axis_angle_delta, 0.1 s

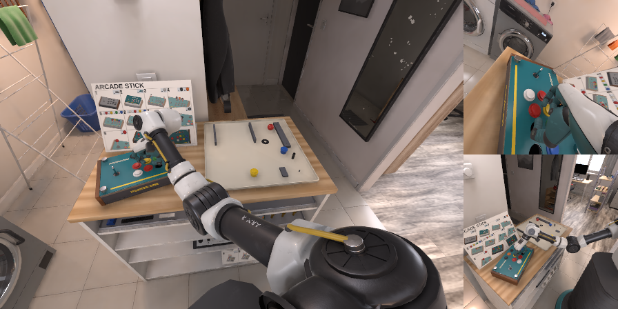R 659 -123 77, 0 1 -100, 70 72 0, 14, tips 18 27 106, 18 67 107, 6 45 64, -10 43 57, -22 42 52. Base. Head -38 42. Camera 74 -53 611, 57 -46 -69, -61 -79 2

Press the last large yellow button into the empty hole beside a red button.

position: -3.3 -4.5 1.1; rotation: -0.13 0.14 0.98 2.5; gripper: 1.5; thumb: -0.1 -0.1 0.0; index: -0.1 0.1 0.1; middle: 0.0 -0.1 0.7; ring: 0.0 -0.1 0.3; little: 0.1 -0.1 0.3
